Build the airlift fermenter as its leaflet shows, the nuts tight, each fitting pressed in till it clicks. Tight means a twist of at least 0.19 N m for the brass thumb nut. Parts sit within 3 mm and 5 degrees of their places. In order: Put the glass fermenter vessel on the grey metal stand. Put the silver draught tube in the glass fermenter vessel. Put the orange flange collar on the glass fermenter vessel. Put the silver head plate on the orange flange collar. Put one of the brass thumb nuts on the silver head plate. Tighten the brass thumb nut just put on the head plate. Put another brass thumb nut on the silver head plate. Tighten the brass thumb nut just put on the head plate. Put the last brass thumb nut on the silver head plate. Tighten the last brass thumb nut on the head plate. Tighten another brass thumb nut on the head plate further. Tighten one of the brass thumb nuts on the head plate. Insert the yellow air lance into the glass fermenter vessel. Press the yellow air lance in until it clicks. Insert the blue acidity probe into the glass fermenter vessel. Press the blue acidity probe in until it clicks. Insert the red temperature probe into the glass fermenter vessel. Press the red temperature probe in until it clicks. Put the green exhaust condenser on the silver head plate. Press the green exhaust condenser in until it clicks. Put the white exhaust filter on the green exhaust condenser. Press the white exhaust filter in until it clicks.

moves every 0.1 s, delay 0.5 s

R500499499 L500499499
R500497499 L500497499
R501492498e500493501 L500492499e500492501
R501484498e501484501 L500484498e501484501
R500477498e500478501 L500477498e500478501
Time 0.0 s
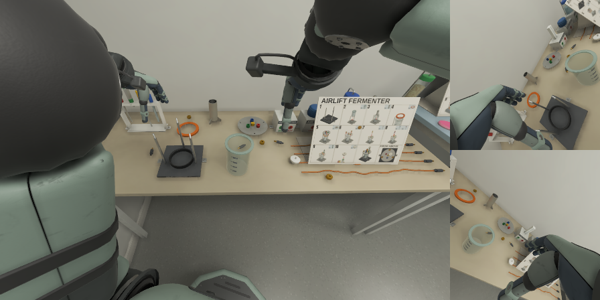C547 R533552325500600499528501596080t513490603i518589604m503590605r489590602e563508247 L451563348501600499472500404080t513510603i518411604m503411605r489410602e473508268

R500472498e497477500 L501472498e499477500
R500472499e497477500 L501472499e498477500
R500477499e499478501 L500476499e499478501
R500479499e500479501 L500478499e500479501
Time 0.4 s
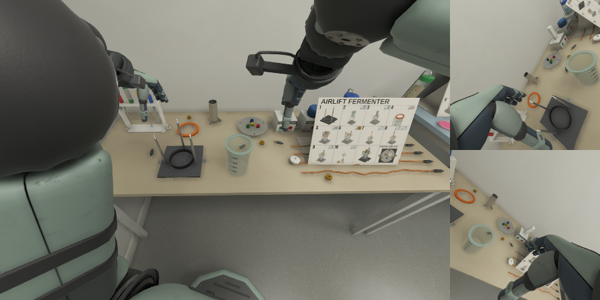C547 R533551325500600499528501596080t513490603i518589604m503590605r489590602e562508247 L451563348501600499472499404080t513510603i518411604m503411605r489410602e473509268

R501479499e501480502 L500479499e500479501
R501479499e500479502 L500479499e500479501
R500479499e500479501 L500479498e500479502
R500479498e500479501 L500478498e501479502
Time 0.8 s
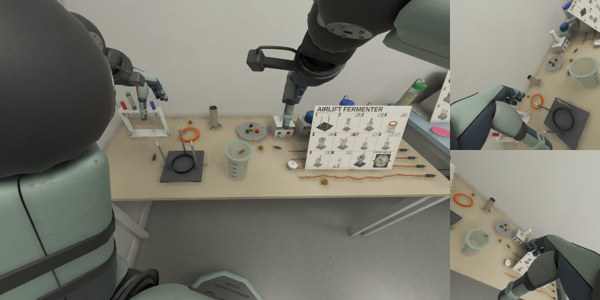C547 R533550325500600499528501596080t513490603i518589604m503590605r489590602e562507247 L451561348501600499472500404080t513510603i518411604m503411605r489410602e472507268

R500482498e502480502 L501481499e502480502
R500489498e503485503 L501488499e502484503
hold
R501499499
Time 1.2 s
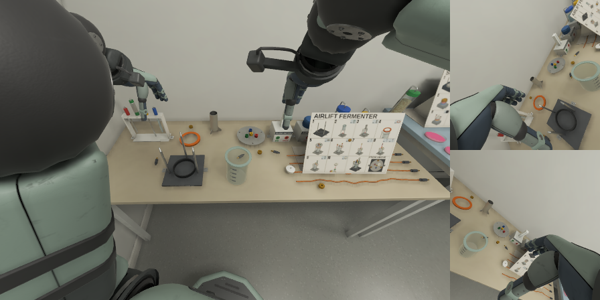C547 R533550325500600499528501596080t513490603i518589604m503590605r489590602e562508247 L450562348500600499472500404080t513510603i518411604m503411605r489410602e472509268

hold
hold
hold
L500500499
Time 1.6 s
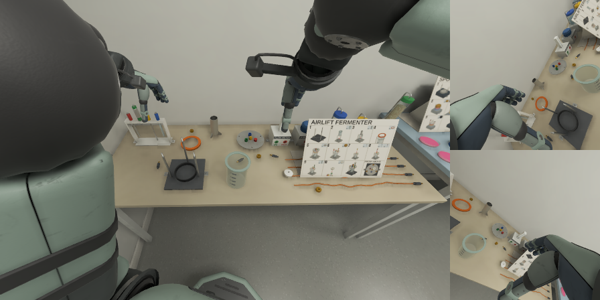C547 R533552325500600499528501596080t513490603i518589604m503590605r489590602e563508247 L451563348501600499472500404080t513510603i518411604m503411605r489410602e473508268

L502503502500501501500
L506509507499503502500e499502507
L511516513498504503500e498503511
L517523519497506504500e498505516
R500499499 L523530523497508505500e499507521
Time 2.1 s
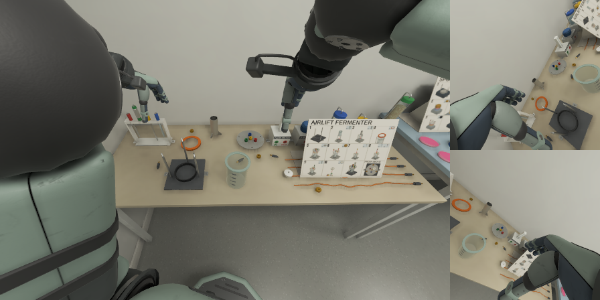C547 R533552325500600499528501596080t513490603i518589604m503590605r489590602e563508247 L451563348501600499472500404080t513510603i518411604m503411605r489410602e473508268

L529536526498510505500e499509524
L536541526498512505500e498511526
L543545525498513504500e498514528
L549547523499513502500e498516529
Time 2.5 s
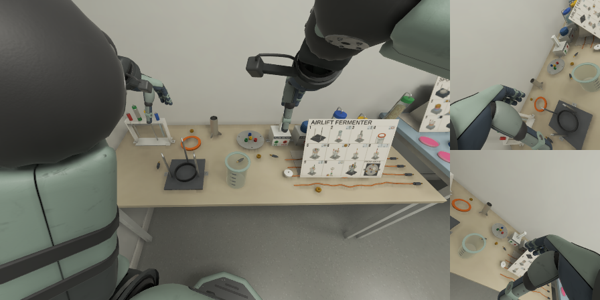C547 R533552325500600499528501596080t513490603i518589604m503590605r489590602e563508247 L453567351498600498469497405080t513510603i518411604m503411605r489410602e473508271

L553547519500512501500e498518529
L556544514501512499500e498519528
L558540510502511498500e498520527
L557534506502509496500e497520525
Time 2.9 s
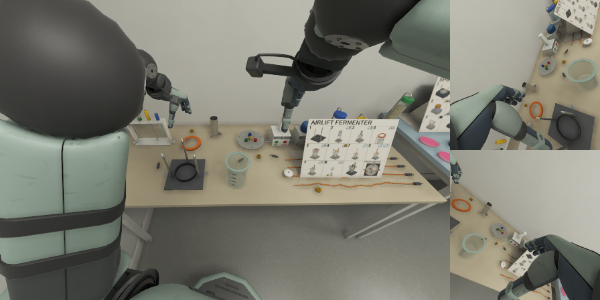C547 R533552325500600499528501596080t513490603i518589604m503590605r489590602e563508247 L464582362490599494456491410080t513510603i518411604m503411605r489410602e472512280

L554528502502508495500e497520523
L549522500502506495500e497519520
L543516499502504495500e498518518
L535511498501503495500e498516515
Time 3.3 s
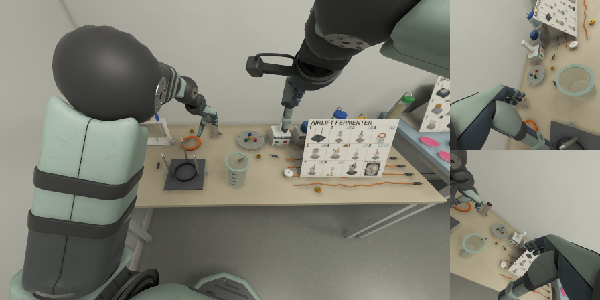C547 R533552325500600499528501596080t513490603i518589604m503590605r489590602e563507247 L486601370488599495441489420080t513510603i518411604m503411605r489410602e471519291

L527507498501502496500e498514512
L520505498501501497500e498511509
L512502498e499508506
L505500498
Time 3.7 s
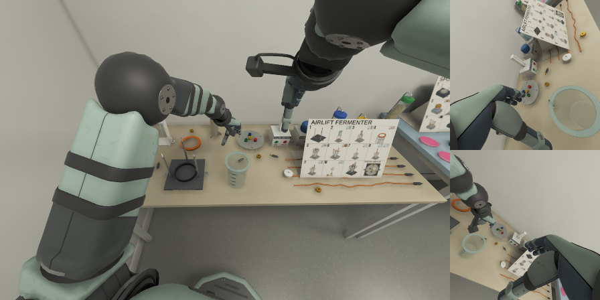C547 R533552325500600499528501596080t513490603i518589604m503590605r489590602e562507247 L508614372493600498432494427080t513510603i518411604m503411605r489410602e470527300

L501499499500500499500
hold
L500499499
hold
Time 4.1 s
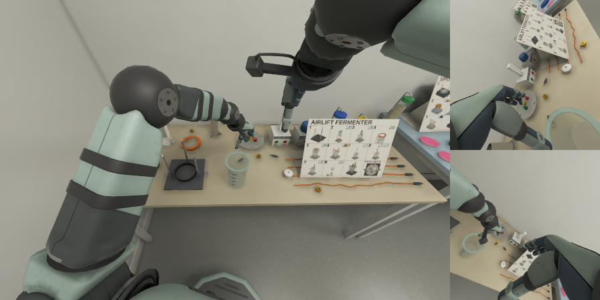C547 R533552325500600499528501596080t513490603i518589604m503590605r489590602e562507247 L521618372499600500430499429080t513510603i518411604m503411605r489410602e469531305

hold
hold
L500499497
hold
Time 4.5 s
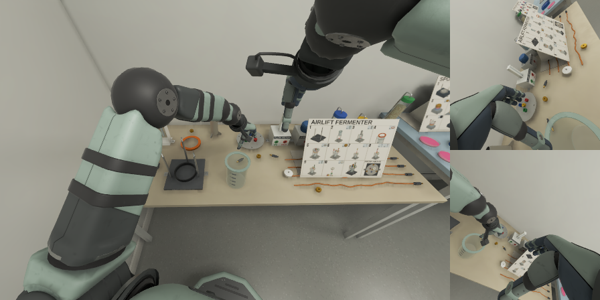C547 R533551325500600499528501596080t513490603i518589604m503590605r489590602e562507247 L522618372500600500430500429080t513510603i518411604m503411605r489410602e469532306

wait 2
L499499499
Lr500502500
Li501500500m501500500r500521501
L500499499i502500500r501546487
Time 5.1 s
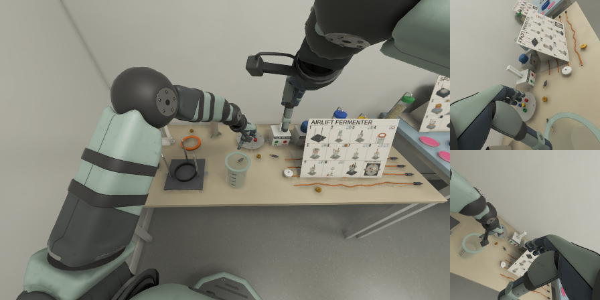C547 R533551325500600499528501596080t513490603i518589604m503590605r489590602e562507247 L522618372500600500430500429080t513510603i518411604m503411605r489410602e469532305

Lm502500500r502549465
Lr502532455
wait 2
Lr500500496
L500501499500500501500t500498501i500505501m500502500
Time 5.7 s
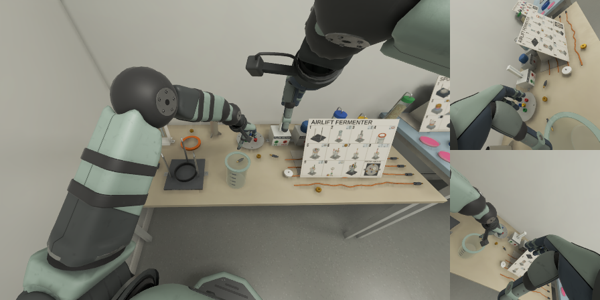C547 R533551325500600499528501596080t513490603i518589604m503590605r489590602e562507247 L522618372500600500430500429080t513510603i519411604m504411605r490435601e469532305

L500510499497500503500t500495501i500508501m500506500
L501521499494500506500t500492501i500510501m500509500
L501529500492500508500t500490501i500510500m500510500
L501530500492500509500t500489500i500510500m500510500
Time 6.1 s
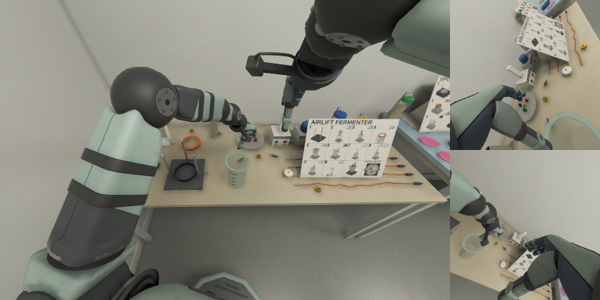C547 R533551325500600499528501596080t513490603i518589604m503590605r489590602e562507247 L522618372500600500430500429080t513511603i520411604m505411605r492467557e469532305

L501523500494500507500t500489500i500511500m500511500
L500514499496499504500t500489500i500511500m500511500
L500506498498499502500t500489500i500511500m500511500
Lt500489500i500504500m500510500
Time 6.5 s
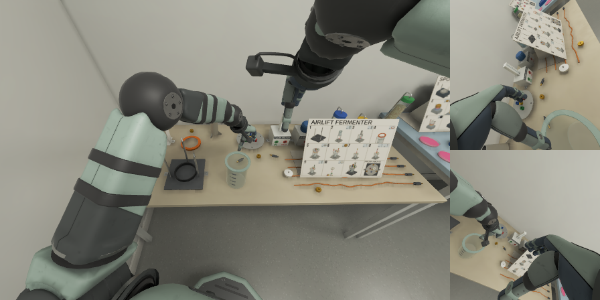C547 R533551325500600499528501596080t513490603i518589604m503590605r489590602e562507247 L522622372496600495430494429075t513506604i520419606m505416605r492466556e471535307

L499499499t500497500i500504500m500505500
Lt500497500m500503500
Lt500495499i500505499m500503499r500500499
Lt502477493i499512497m499512496r500500498
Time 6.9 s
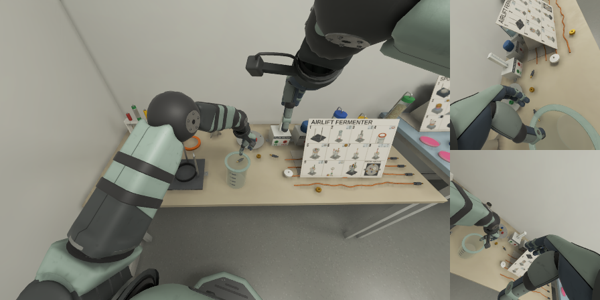C547 R533551325500600499528501596080t513490603i518589604m503590605r489590602e562507246 L522632372486598486431480430048t513492605i520433606m505430605r492466556e476544310

Lt500499500i501500500m500501500r500500499
Li501495501m500497501r500500501
L500501499r500500501
L499508499
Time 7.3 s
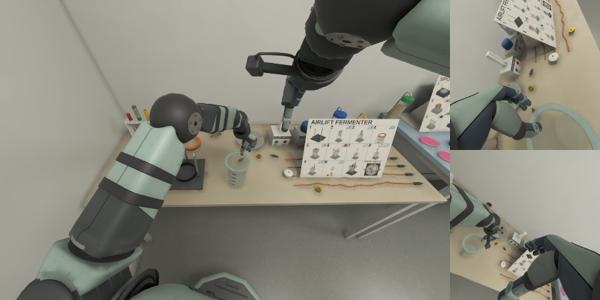C547 R533551325500600499528501596080t513490603i518589604m503590605r489590602e562507247 L522633372485598485432479430032t513484605i520440606m505438605r492466556e476544310

L499516500
L499520500
L500520499
L500516498
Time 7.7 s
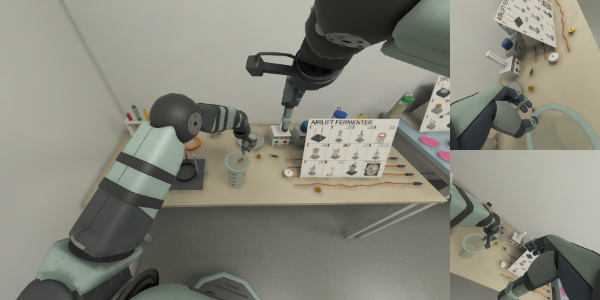C547 R533551325500600499528501596080t513490603i518589604m503590605r489590602e562507247 L522633372485598485432479430022t513477604i520443605m505442604r492466555e476544310

L500512498
hold
L500501499
Lt500499500i500501500
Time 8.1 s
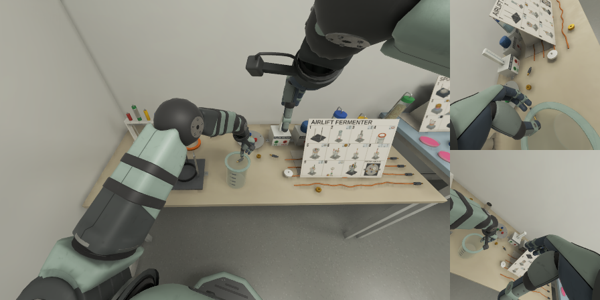C547 R533551325500600499528501596080t513490603i518589604m503590605r489590602e562507247 L522639372485598485432479430029t513481605i520440605m505440605r492466555e477548311

Lt500495500i500504500m500503500
Lt500494500i500505500m500504500
Lt500495500i500505500m500504500
Lt500496500i500506500m500504500
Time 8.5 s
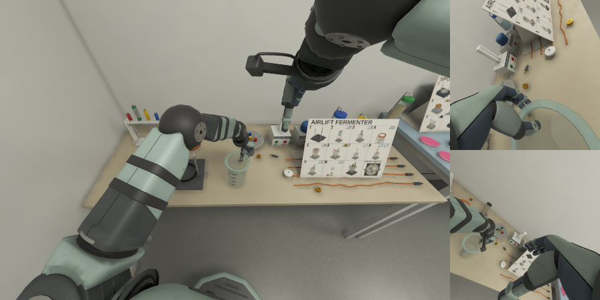C547 R533551325500600499528501596080t513490603i518589604m503590605r489590602e562507247 L522644372485598485432479430029t513481605i520440605m505440605r492466555e477552312

Lt500496500i500506500m500504500
Lt500496500i500506500m500504500
Lt500496500i500506500m500504500
Lt500495500i500506500m500504500
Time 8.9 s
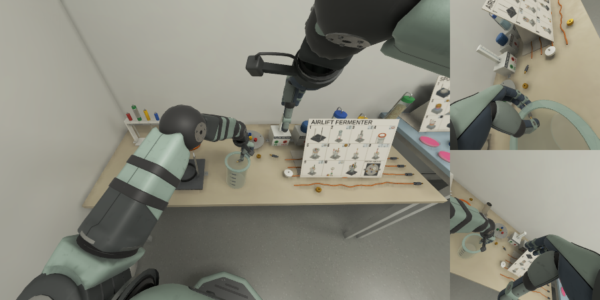C547 R533551325500600499528501596080t513490603i518589604m503590605r489590602e562507247 L522644372485598485432479430021t513477605i520444605m505443605r492466555e478552313

Lt500495500i499506500m500504500
Lt499500500i499505500m500504501
Lm500504500
Lm500505500
